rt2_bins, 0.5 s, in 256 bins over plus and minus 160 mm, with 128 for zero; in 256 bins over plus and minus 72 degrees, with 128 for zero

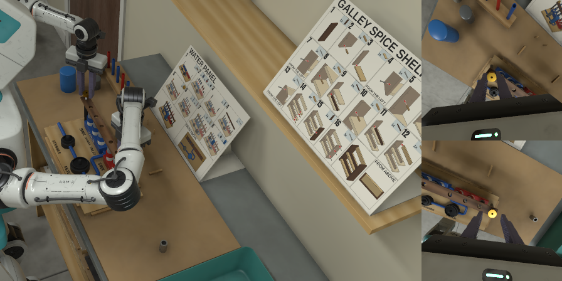R 433 -162 188, 0 -1 -100, 27 -96 1, 53. L 433 210 167, 0 0 -100, 71 -71 0, 25. Base. Camera -77 -1211 1452, 44 57 -69, 87 -48 15

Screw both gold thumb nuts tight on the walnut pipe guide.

0 128 128 128 128 128 128 149 128 128 120 128 128 128 255 128 128 128
